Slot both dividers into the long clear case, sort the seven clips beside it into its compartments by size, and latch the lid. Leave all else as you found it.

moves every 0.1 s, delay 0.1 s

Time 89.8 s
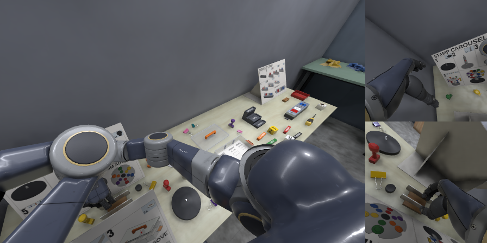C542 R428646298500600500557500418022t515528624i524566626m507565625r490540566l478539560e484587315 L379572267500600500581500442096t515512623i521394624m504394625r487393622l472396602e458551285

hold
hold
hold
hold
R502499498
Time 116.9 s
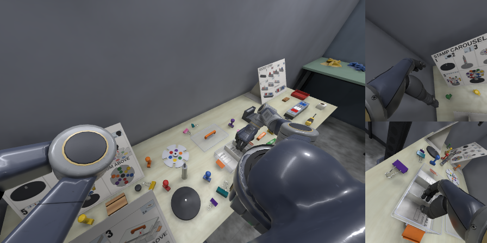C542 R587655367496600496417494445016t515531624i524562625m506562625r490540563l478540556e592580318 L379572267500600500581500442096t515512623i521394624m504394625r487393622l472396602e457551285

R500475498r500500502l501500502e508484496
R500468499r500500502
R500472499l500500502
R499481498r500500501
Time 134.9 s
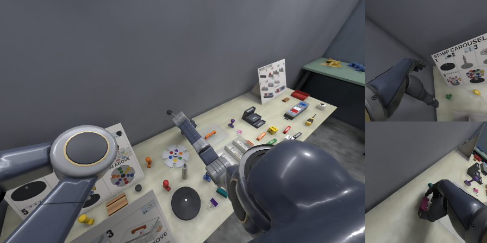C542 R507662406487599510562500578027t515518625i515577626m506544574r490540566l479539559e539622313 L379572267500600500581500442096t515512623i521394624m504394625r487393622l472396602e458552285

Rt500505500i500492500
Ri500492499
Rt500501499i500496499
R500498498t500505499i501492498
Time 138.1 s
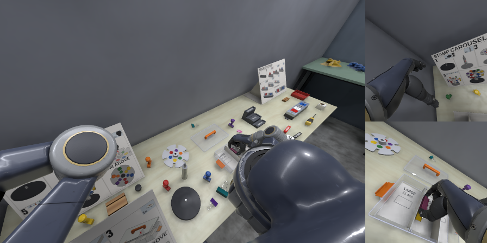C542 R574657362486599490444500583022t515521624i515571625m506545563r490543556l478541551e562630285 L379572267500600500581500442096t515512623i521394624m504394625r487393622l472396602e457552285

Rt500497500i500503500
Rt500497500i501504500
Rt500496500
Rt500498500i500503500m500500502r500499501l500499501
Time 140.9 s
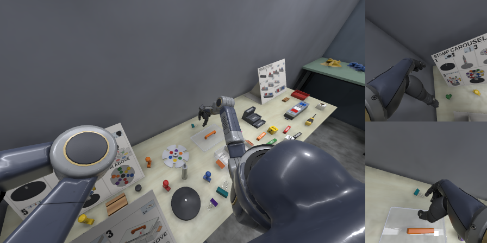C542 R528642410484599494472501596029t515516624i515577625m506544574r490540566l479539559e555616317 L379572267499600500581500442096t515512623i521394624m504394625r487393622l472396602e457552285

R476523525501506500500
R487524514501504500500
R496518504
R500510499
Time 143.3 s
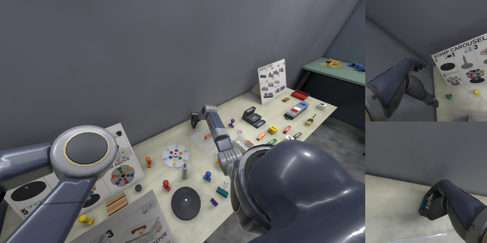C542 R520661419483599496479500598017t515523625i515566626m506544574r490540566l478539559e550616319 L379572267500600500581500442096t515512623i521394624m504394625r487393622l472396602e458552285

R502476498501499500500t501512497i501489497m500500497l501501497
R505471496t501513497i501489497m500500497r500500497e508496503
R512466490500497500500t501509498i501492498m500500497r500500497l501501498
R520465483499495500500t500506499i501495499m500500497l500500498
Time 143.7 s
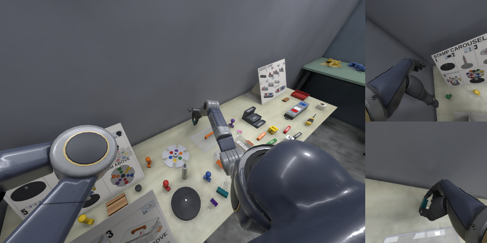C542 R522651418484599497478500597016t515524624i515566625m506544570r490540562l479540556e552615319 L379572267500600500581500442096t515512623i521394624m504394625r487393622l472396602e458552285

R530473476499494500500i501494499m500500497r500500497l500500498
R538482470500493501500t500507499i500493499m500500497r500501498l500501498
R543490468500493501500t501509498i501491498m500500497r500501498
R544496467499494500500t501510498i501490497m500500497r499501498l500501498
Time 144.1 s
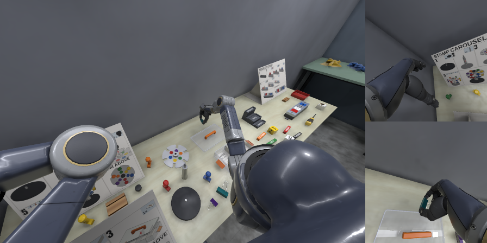C542 R538641406484599495468499595016t515524624i515566626m507544566r491541559l479541553e560618312 L379572267500600500581500442096t515512623i521394624m504394625r487393622l472396602e457552285

R543499466499494500500t501511498i502489497
R543499466499494500500t501512498i502488497m500501498r499501498e515506480
R543499466500494500500i502489497l500501499e516504482
R544500466500493500500
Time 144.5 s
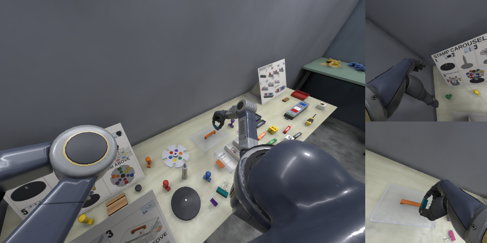C542 R557640392484599494460499592016t515524624i515566625m507545563r490542557l478541552e566622303 L379572267500600500581500442096t515512623i521394624m504394625r487393622l472396602e457552285

R543500467499493500500r500501499
R543499467499494500500
R543501467499494500500
R543503467500494500500
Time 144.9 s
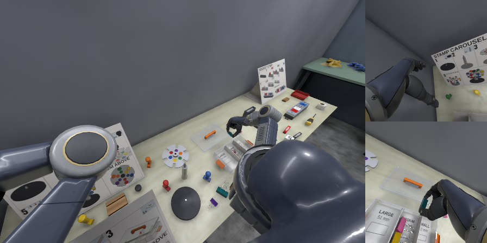C542 R576641378485599492451500587016t515524625i515565625m507545563r490542556l478542551e571622297 L379572267500600500581500442096t515512623i521394624m504394625r487393622l472396602e457552285

R540507469500494500500
R536513472499494500500t501509498i501492498
R525518481t500508498i500494498
R513522489500498500500t500506499i500495499m500500501r500500501l500499501
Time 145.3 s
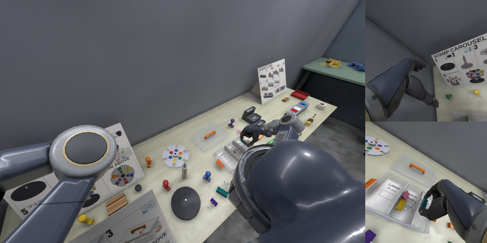C542 R591647367485598490445500583016t515524624i515566625m507545563r490542556l478542551e574622293 L379572267499600500581500442096t515512623i521394624m504394625r487393622l472396602e457552285

R505524495m500499502r500500502l501499502
R501523497m500499503
R499521498500500499500t500505499r500499502
R500517499t500504499i501495499
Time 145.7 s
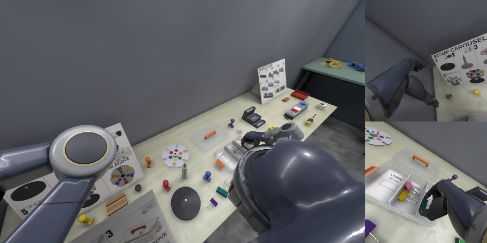C542 R592657365486598490444500583016t515524624i515567626m507544566r490542558l479541553e573623291 L379572267500600500581500442096t515512623i521394624m504394625r487393622l472396602e457552285

R500509499t500501500i500498500m500500499r500500499
R500503499t500499500i500501500l500500499
Rt500498500i500502500e503499498
Rt500497500i500504500
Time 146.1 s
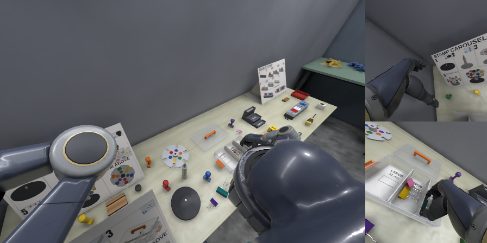C542 R592660365486599490444500583018t515523625i515568626m507544565r490542558l479541552e572624291 L379572267499600500581500442096t515512623i521394624m504394625r487393622l472396602e457552285

Rt500496500i500504500
Rt500498500i500504500m500500502r500500502l500500502
Rt500500499m500500505r500498503l500500503
Rt500501500m500500506r500497504l500499503
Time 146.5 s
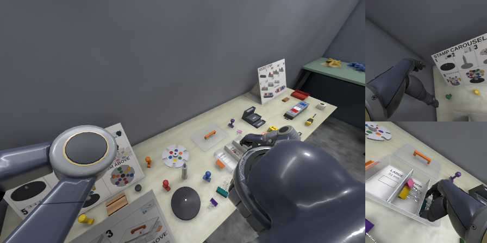C542 R593660365486599490444500583023t515520624i515573626m507544567r490541559l478541554e573623291 L379572267499600500581500442096t515512623i521394624m504394625r487393622l472396602e457552285

R499495499m500500506r500498504
R499488499m500500504r500500502l501498503
R500480499r500500502l501499504
R500474499m499500502r500500502
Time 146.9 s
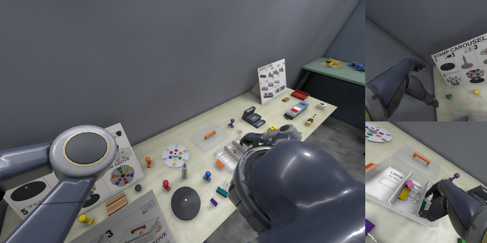C542 R592655365486599490444500583023t515520624i515573626m507543573r490540563l479539557e574623291 L379572267499600500581500442096t515512623i521394624m504394625r487393622l472396602e457552285

R500471499r500500502
R500470498l500500501
R500472498r500501501
R500477499r500501501
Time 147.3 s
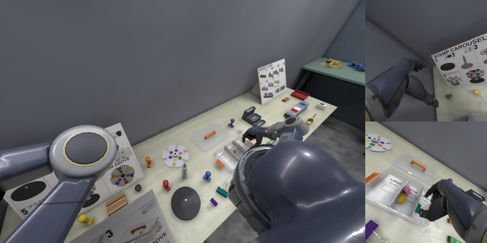C542 R593643365486599490444500583023t515520624i515573626m506543574r490540565l479539559e576621293 L379572267499600500581500442096t515512623i521394624m504394625r487393622l472396602e457552285

R499486499
R499493499
hold
hold
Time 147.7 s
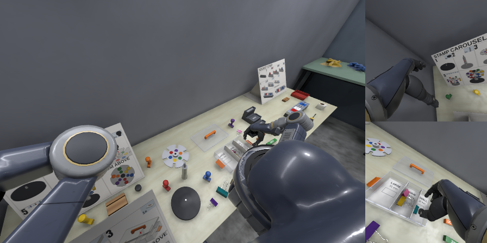C542 R592639365486599490444500583023t515520624i515573626m506543574r490540566l479539560e577620294 L379572267499600500581500442096t515512623i521394624m504394625r487393622l472396602e457552285

hold
B499498500
B495493500
B490485500
B484477500
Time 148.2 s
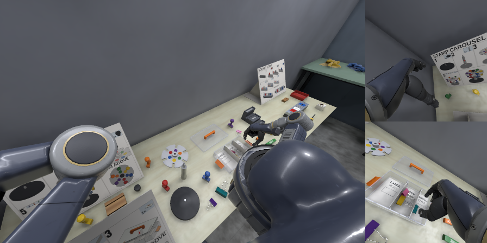C542 R593639365486599490444500583023t515520624i515573626m506543574r490540566l479539560e579620294 L379572267500600500581500442096t515512623i521394624m504394625r487393622l472396602e459552285

B479469500
B475462500
B471457500
B468453501
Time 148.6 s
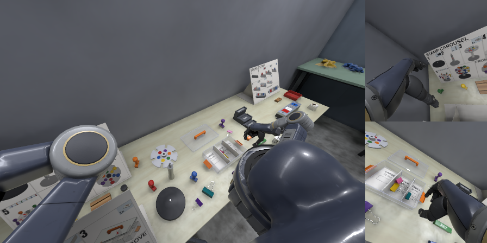C542 R593639365486599490444500583023t515520624i515573626m506543574r490540566l479539560e578620294 L379572267500600500581500442096t515512623i521394624m504394625r487393622l472396602e458552285

R500500499 B465449501
B464445500
B462444500
B462444500
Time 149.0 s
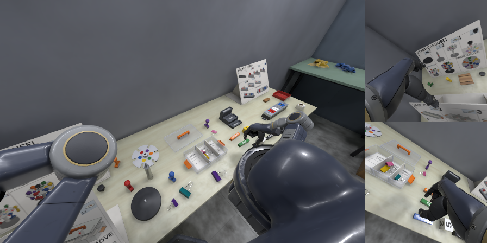C542 R593639365486599490444500583023t515520624i515573626m506543574r490540566l479539560e577620294 L379572267500600500581500442096t515512623i521394624m504394625r487393622l472396602e457552285

B462444500
B464446500
B466449501
B469453501
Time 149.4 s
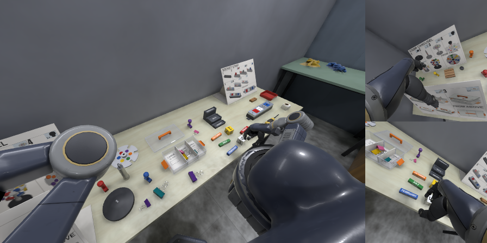C542 R592640365486599490444500583023t515520624i515573626m506543574r490540566l479539560e576620294 L379572267499600500581500442096t515512623i521394624m504394625r487393622l472396602e456552285

B472459500
B476465500
B481471500
B486478500
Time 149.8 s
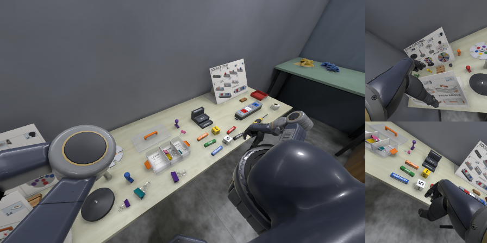C542 R592640365486599490444500583023t515520624i515573626m506543574r490540566l479539560e574620294 L378572267499600500581500442096t515512623i521394624m504394625r487393622l472396602e454552285

B491486500
B496494500
hold
hold
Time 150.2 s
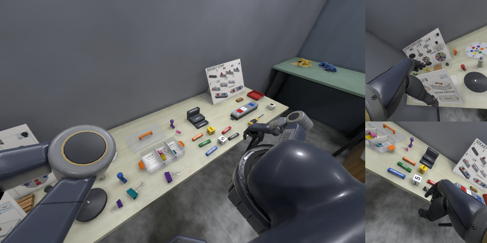C542 R592640365486599490444500583023t515520624i515573626m506543574r490540566l479539560e576620294 L378572267499600500581500442096t515512623i521394624m504394625r487393622l472396602e455552285

R492500502501499499500t500499500i500501500
R485501505502498498500
R473502510503497497500
R461503514503496495500
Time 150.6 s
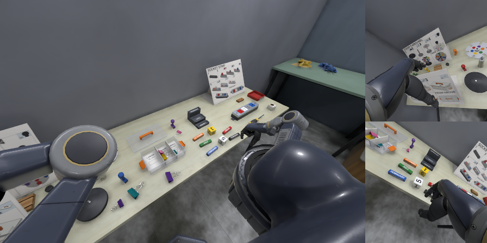C542 R585640368489599492441500581024t515520624i515574626m506543574r490540566l479539560e574622294 L379572268499600500581500442096t515512623i521394624m504394625r487393622l472396602e457552285

R453504516504495494500
R450503517505494494500
R450503517505494495500
R451504517505495495500
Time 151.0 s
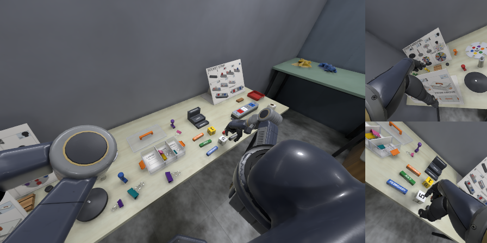C542 R565642376498600498435500576024t515520624i515574626m506543574r490540566l479539560e566625295 L379572267500600500581500442096t515512623i521394624m504394625r487393622l472396602e457552285

R451504517505495495500
R451503517506494495500
R451504517506494495500e492501506
R451504517506495495500
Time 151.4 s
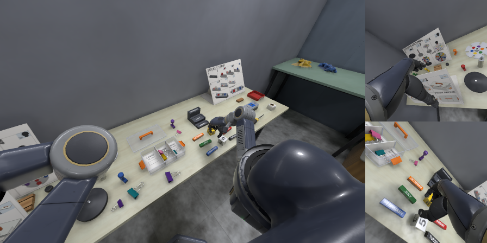C542 R544644385506600506428500570024t515520624i515574626m506543574r490540566l479539560e561627297 L379572267499600500581500442096t515512623i521394624m504394625r487393622l472396602e457552285

R451503517506495495500
R451503517506494495500
R451504517506494495500
R451504517506495496500
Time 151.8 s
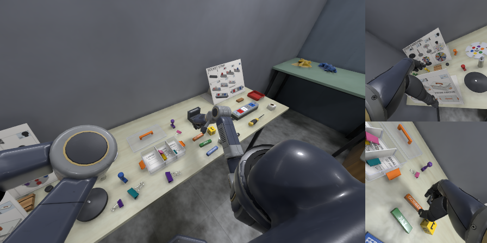C542 R522646393513598515423501564024t515520624i515574626m506543574r490540566l479539560e556625303 L379572267499600500581500442096t515512623i521394624m504394625r487393622l472396602e457552285

R451504517507495496500
R452504516507495496500
R454504516507495496500
R460505514506495497500
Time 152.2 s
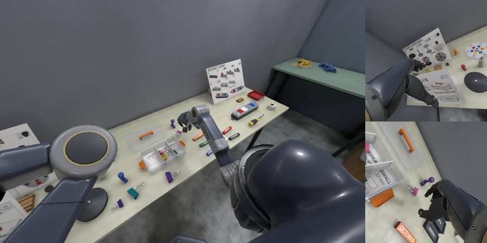C542 R501648401518595525418500558024t515520624i515574626m506543574r490540566l479539560e550622311 L379572267499600500581500442096t515512623i521394624m504394625r487393622l472396602e458552285

R475509508504497498500
R490512503
R499508499
R501502499
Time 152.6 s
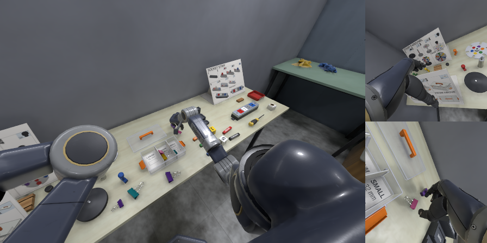C542 R495652404519594528417500555024t515520624i515574626m506543574r490540566l479539560e547621313 L379572267500600500581500442096t515512623i521394624m504394625r487393622l472396602e458552285

R501499499
hold
R501500499
R501504499
R501508498
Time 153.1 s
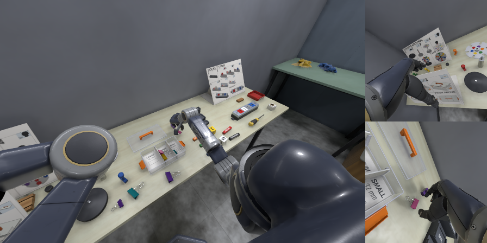C542 R495653404519594529417500555024t515520624i515574626m506543574r490540566l479539560e547621313 L379572267500600500581500442096t515512623i521394624m504394625r487393622l472396602e458552285

R502514498e502500498
R502517498
R502515498500499500500
R501511498t500505500i500494500
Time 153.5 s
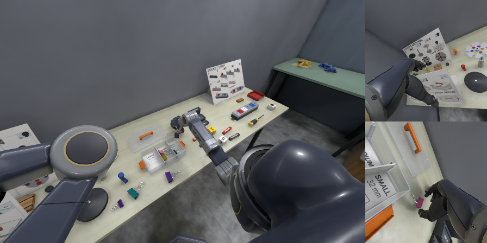C542 R496660404519594528416500555024t515520624i515574626m506543574r490540566l479539560e548622311 L379572267500600500581500442096t515512623i521394624m504394625r487393622l472396602e458552285

R500505499
Rt500505500i500493500
R500501499t500505500i500493499
Ri500492499
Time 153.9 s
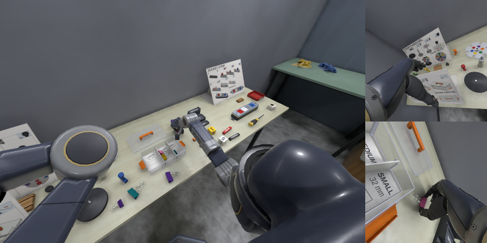C542 R495662404519594529416500555017t515524625i515570626m506543574r490540566l479539560e548623311 L379572267500600500581500442096t515512623i521394624m504394625r487393622l472396602e458552285

R501502498t500502500i500495499
Rt501507498i501492498m500500498r500500499l500500499
Rt501511497i502488497m500500497r500500497l501500497
Ri502487497
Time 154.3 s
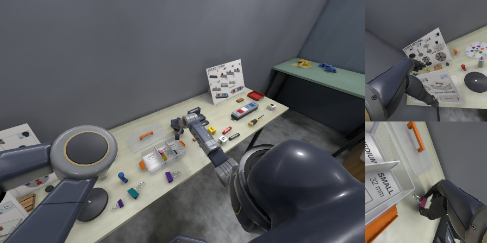C542 R496662404519594529416500555015t515525624i515568626m506543572r490540565l479539559e548623311 L379572267500600500581500442096t515512623i521394624m504394625r487393622l472396602e458552285

R501500499t502512497i502487497m500500497r500500497
R501493499m500500497r500500497l501501497
R500485499m500500497
R500477498500501500500t500508499i501491498m500500497r500500497
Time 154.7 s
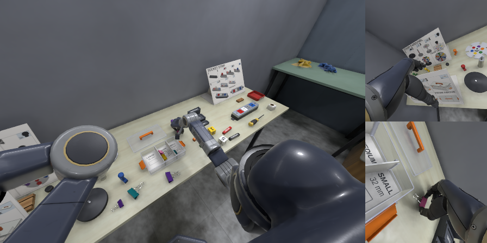C542 R496659404519594529416500555015t516525624i515567626m506544569r490540561l479540555e548622311 L379572267500600500581500442096t515512623i521394624m504394625r487393622l472396602e458552285

R499472494500503500500t500505499i501494499m500500497r500500497l500500498
R498466486500507500500r500501498l500501499
R496464476500512500500i500494499m500501499
R495472464500515500500t500507499l500501500
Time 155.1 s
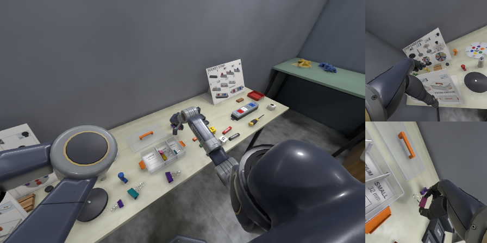C542 R495646398521594527423500563016t515525624i515567626m506544566r490541559l479541553e547623310 L379572267499600500581500442096t515512623i521394624m504394625r487393622l472396602e458552285

R494483455500516499500t500508498i500492498r499501500
R494499453500516499500t500509498i501491498m500500499r499501499l500500499
R494513457500514500500t501510498i502490498m500500498
R495521470499510500500t501511498i502489497r500501498l500501498
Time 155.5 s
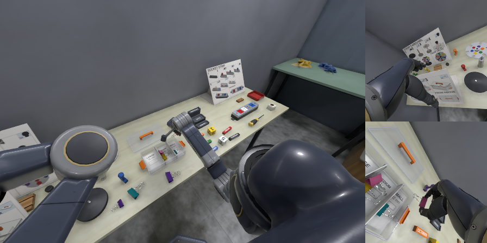C542 R493644380527594522439499579015t515525624i515567626m506544565r490542558l478541553e544630299 L379572267500600500581500442096t515512623i521394624m504394625r487393622l472396602e458552285

R497524483499506499500t501512497i502488497m500501498
R499525493r500501498
R500524497t501509498i501492498
R501520499t500505499i500495499m500500501r500500501l500499501e503503493
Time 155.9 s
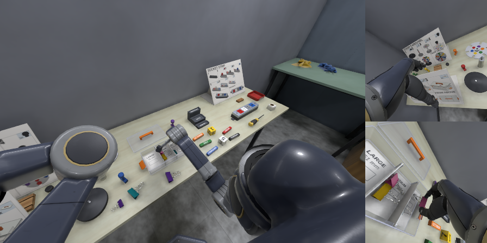C542 R492655375529594519443500582016t515525624i515567626m506545563r490543556l478542551e543632291 L379572267500600500581500442096t515512623i521394624m504394625r487393622l472396602e458552285

R500516499t500504499i500496499r500500501
R500510499t500501500i500498500l500500501
Rt500499500i501500500m500500499r500500499l500501499
Rt500498500i501502500m500500499
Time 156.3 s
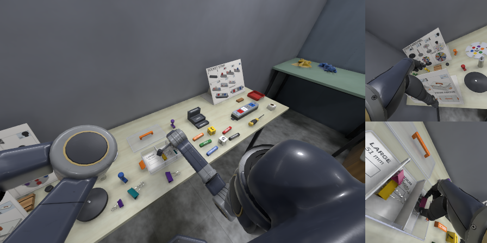C542 R492660375528594519443500582018t515524624i515568626m506545564r490543557l478542552e544633290 L379572267500600500581500442096t515512623i521394624m504394625r487393622l472396602e458552285

Rt500497500i500503500
Rt500497500i500504500
Rt500498500i500504500m500500502r500499502l500500501
Rm500499506r500499504l501497503
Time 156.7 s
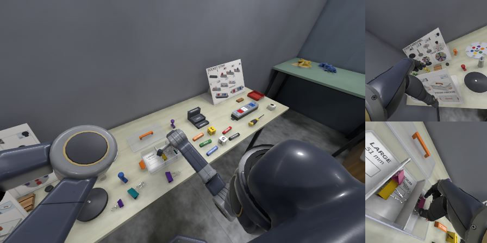C542 R492660375528594519443500582023t515521624i515572626m506545563r490542556l478542551e544633290 L379572267500600500581500442096t515512623i521394624m504394625r487393622l472396602e458552285

R500498499i500501500m500498508l501499503
R500491499m500499507r500499506l501498505
R500483499m500500505r500499505
R501475498r500499505
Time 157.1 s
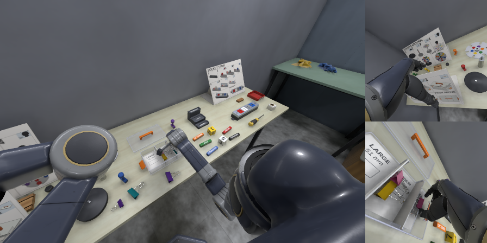C542 R492656375528594519443500582023t515521624i515573626m506543572r490540563l478540556e544632291 L379572267500600500581500442096t515512623i521394624m504394625r487393622l472396602e458552285

R500471496500501501500t500496500i500503500m500500502r500500502l500500502
R498470487499502503500t500489500i500510499r500500502
R497472475497503504500m500500501l500500502
R495480462495503506500
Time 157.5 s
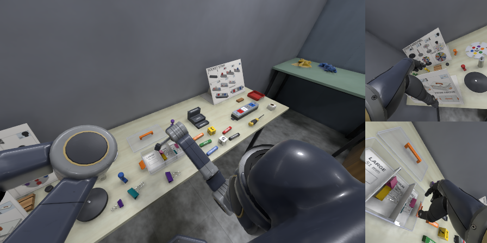C542 R491644369525595517445500584035t515512624i515581625m506543574r490540566l478539558e543632293 L379572267500600500581500442096t515512623i521394624m504394625r487393622l472396602e458552285

R493488452495504508500i500503500
R493495448495505508500
R493499447494505508500
R492503447494505509500
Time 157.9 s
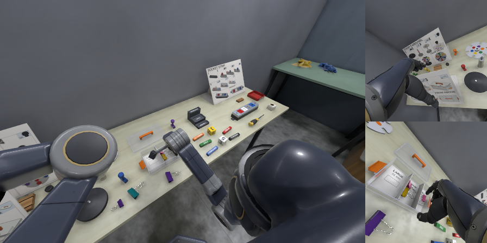C542 R488641348514599508451500587039t515510624i515584625m506543574r490540566l478539559e542635280 L379572267500600500581500442096t515512623i521394624m504394625r487393622l472396602e458552285

R493507449495505509500
R494516455496504508500
R495524463496503507500
R498524478497502504500e497490453
